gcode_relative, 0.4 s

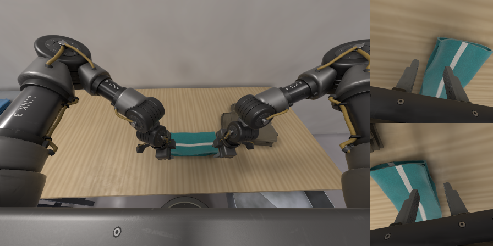R 382 -145 879, 13 21 -97, -99 -4 -14, 44. L 376 66 880, 14 -20 -97, 99 3 14, 44. Base. Head 0 52. Camera 125 0 1419, 62 0 -79, 0 -100 0

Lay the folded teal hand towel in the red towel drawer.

T1 G91 G1 X26.8 Y-15.7 Z24.2 A0.1 B5.0 C0.0 S55.0
T2 G91 G1 X26.0 Y15.9 Z24.1 A0.1 B4.9 C-0.1 S54.9
